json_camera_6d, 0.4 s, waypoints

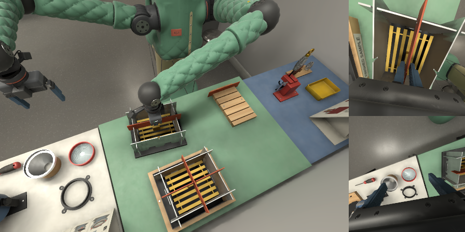R -470 -54 604, -2 48 87, 96 -24 16, 110. L -88 24 769, -2 48 87, -27 -85 46, 13. Camera 810, 2 -49 -87
{"right": {"position": [-0.470, -0.054, 0.604], "rotation": [-0.289, -0.840, 0.458, 0.957, -0.244, 0.157], "gripper": 0.110}, "left": {"position": [-0.088, 0.024, 0.769], "rotation": [-0.964, 0.222, -0.148, -0.266, -0.847, 0.461], "gripper": 0.013}}

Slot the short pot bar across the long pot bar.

{"right": {"position": [-0.470, -0.054, 0.604], "rotation": [-0.289, -0.841, 0.458, 0.957, -0.242, 0.158], "gripper": 0.110}, "left": {"position": [-0.088, 0.025, 0.770], "rotation": [-0.964, 0.220, -0.147, -0.264, -0.847, 0.462], "gripper": 0.026}}
